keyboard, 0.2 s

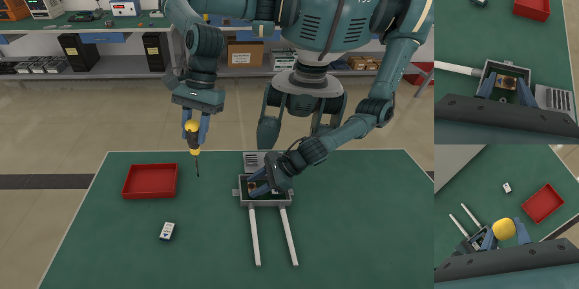R -61 345 396, -17 93 -32, -89 -1 45, 33. L 102 559 400, -68 74 0, 0 -1 100, 45. Base. Camera 591, -1 69 73, 100 1 0

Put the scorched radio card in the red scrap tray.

R> x33 L> r3 x10
